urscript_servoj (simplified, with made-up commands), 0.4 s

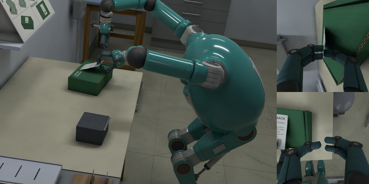R joints 139 74 -95 88 110 -90 141, 576 -250 139, 1 0 -100, -16 -99 0, 7, tips 0 -12 129, 12 12 130, -12 12 130. L joints 131 33 -93 110 -151 88 -75, 598 -87 113, 91 -13 -40, -39 12 -91, 0, tips 0 8 128, 12 -5 130, -12 -4 130. Torso joints 292. Base. Camera 555 1821 972, -8 -88 -46, -99 4 11
right: servoj([2.4338, 1.2890, -1.6547, 1.5366, 1.9191, -1.5699, 2.4627])
right: rq_move(240)
right: set_thumb([0.000, -0.012, 0.129])
right: set_index([0.012, 0.012, 0.130])
right: set_middle([-0.012, 0.012, 0.130])
left: servoj([2.2919, 0.5712, -1.6305, 1.9128, -2.6348, 1.5274, -1.3107])
left: rq_move(255)
left: set_thumb([0.000, 0.008, 0.128])
left: set_index([0.012, -0.005, 0.130])
left: set_middle([-0.012, -0.004, 0.130])
set_torso([0.292])
set_base([0.000, 0.000, 0.0000])

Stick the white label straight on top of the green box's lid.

right: servoj([2.3877, 0.9963, -1.6246, 1.2525, 1.9087, -1.5609, 2.4694])
right: rq_move(255)
right: set_thumb([0.000, -0.011, 0.128])
right: set_index([0.012, 0.010, 0.130])
right: set_middle([-0.012, 0.010, 0.130])
left: servoj([2.3281, 0.5759, -1.5105, 1.7200, -2.1576, 1.4200, -1.6257])
left: set_thumb([0.000, -0.001, 0.123])
left: set_index([0.012, 0.006, 0.122])
left: set_middle([-0.012, 0.008, 0.120])
set_base([0.000, 0.000, 0.0001])
